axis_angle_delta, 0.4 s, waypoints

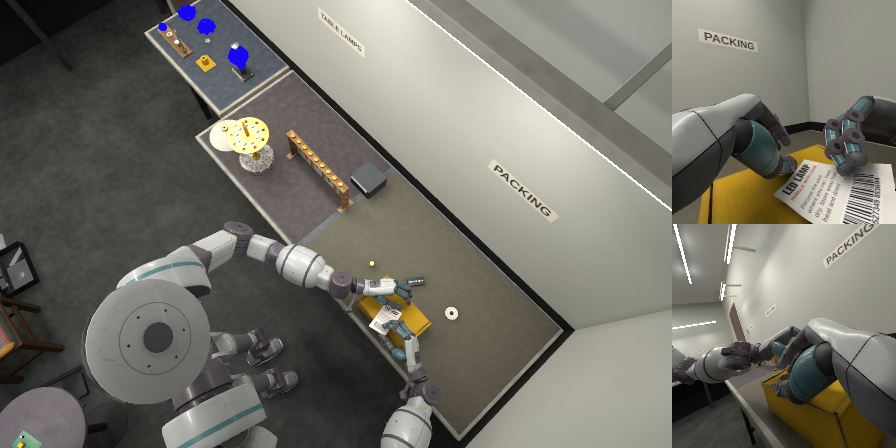R 553 -169 126, -35 86 -37, 68 51 53, 21, tips 22 36 153, 30 77 154, 6 78 154. L 666 -107 116, 45 -63 -63, -79 4 -61, 22, tips 25 -34 155, 30 -76 155, 6 -77 154. Base. Camera 342 -249 1711, 15 32 -94, 88 -47 -2

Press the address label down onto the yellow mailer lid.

right position: -5.5 -4.4 4.4; rotation: 0.32 -0.94 -0.09 9.1; gripper: 0.2; thumb: 0.0 1.1 -0.3; index: 0.0 -0.7 -0.2; middle: 0.0 -0.5 0.0
left position: 0.1 0.0 -0.6; rotation: 0.89 -0.33 0.31 0.7; gripper: 3.2; thumb: -1.5 1.0 0.0; index: 0.0 0.0 0.0
base: 0.0 0.0 0.0
